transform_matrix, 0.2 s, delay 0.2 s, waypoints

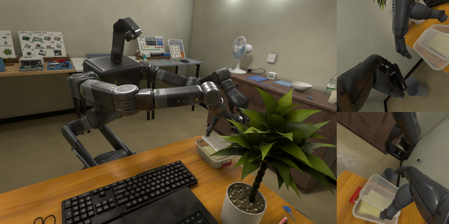R 704 23 118, 1 -1 -100, 56 83 -1, 96, tips 15 -20 119, 21 114 120, 4 114 121, -13 115 117, -28 112 97. L 739 160 148, 32 12 -94, -78 59 -19, 58, tips 17 3 126, 15 -95 127, 6 -45 63, -10 -43 56, -22 -42 51. Base. Camera 871 -685 535, -48 76 -43, 83 56 6
right matrix: -0.830 0.557 0.007 0.704 0.557 0.830 -0.012 0.023 -0.012 -0.006 -1.000 0.118; gripper: 0.096; thumb: 0.015 -0.020 0.119; index: 0.021 0.114 0.120; middle: 0.004 0.114 0.121; ring: -0.013 0.115 0.117; little: -0.028 0.112 0.097
left matrix: -0.534 -0.782 0.322 0.739 -0.795 0.594 0.124 0.160 -0.289 -0.190 -0.938 0.148; gripper: 0.058; thumb: 0.017 0.003 0.126; index: 0.015 -0.095 0.127; middle: 0.006 -0.045 0.063; ring: -0.010 -0.043 0.056; little: -0.022 -0.042 0.051
base: 0.000 0.000 0.000

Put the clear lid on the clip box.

right matrix: -0.826 0.563 0.003 0.704 0.563 0.826 -0.012 0.023 -0.010 -0.008 -1.000 0.118; middle: 0.004 0.115 0.120; ring: -0.012 0.115 0.117
left matrix: -0.515 -0.855 0.060 0.739 -0.856 0.517 0.028 0.160 -0.055 -0.037 -0.998 0.139; gripper: 0.043; thumb: 0.016 -0.022 0.128; index: 0.017 -0.071 0.128
base: 0.000 0.001 0.000
